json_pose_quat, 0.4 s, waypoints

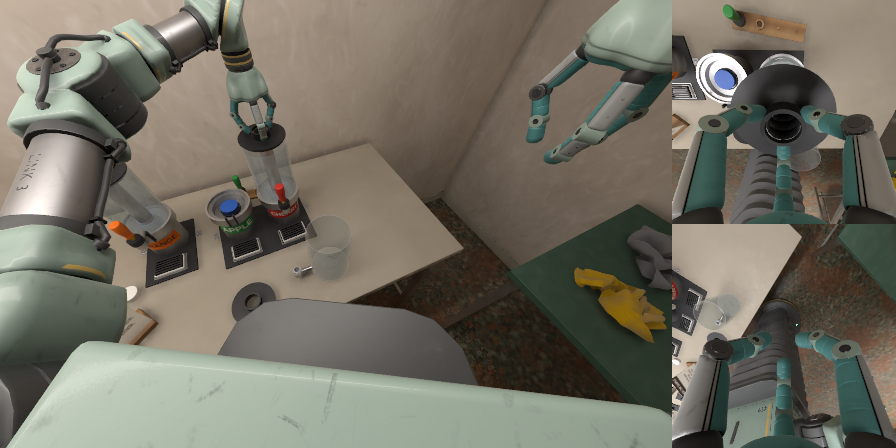R 383 -253 1353, 0 0 -100, -82 -58 0, 32, tips 0 -24 147, 21 12 146, -21 12 146. L 642 268 1183, 2 -1 -100, 87 -49 2, 46, tips 0 29 146, 27 -16 146, -27 -16 146. Base. Camera 100 6 1526, 58 6 -81, 10 -100 0
{"right": {"position": [0.383, -0.253, 1.353], "rotation": [0.001, -0.889, 0.459, 0.000], "gripper": 0.032, "thumb": [0.000, -0.024, 0.147], "index": [0.021, 0.012, 0.146], "middle": [-0.021, 0.012, 0.146]}, "left": {"position": [0.642, 0.268, 1.183], "rotation": [0.007, 0.864, 0.504, 0.005], "gripper": 0.046, "thumb": [0.000, 0.029, 0.146], "index": [0.027, -0.016, 0.146], "middle": [-0.027, -0.016, 0.146]}, "base": [0.000, 0.000, 0.000]}

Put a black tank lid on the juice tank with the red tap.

{"right": {"position": [0.383, -0.252, 1.353], "index": [0.021, 0.012, 0.147], "middle": [-0.020, 0.013, 0.146]}, "left": {"position": [0.640, 0.269, 1.166], "rotation": [0.025, 0.864, 0.503, 0.019], "gripper": 0.031, "thumb": [0.000, 0.014, 0.140], "index": [0.006, -0.004, 0.137], "middle": [-0.008, -0.004, 0.137]}, "base": [0.000, 0.000, 0.001]}
